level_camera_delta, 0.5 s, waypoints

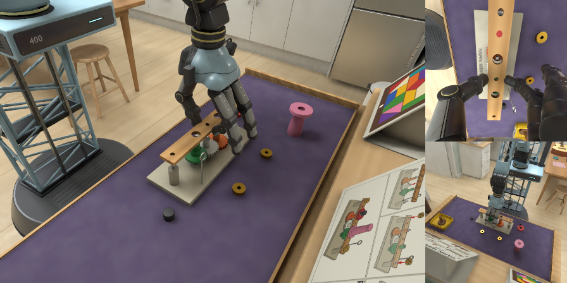R 1 362 482, 1 100 0, 83 -1 -56, 30, tips 0 -27 175, 30 98 176, 0 26 177, -30 95 176. Camera 1277, 3 65 76, 100 -4 0

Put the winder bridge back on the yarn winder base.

R500513500500499500485t500518494i500500500m500472489r500500500
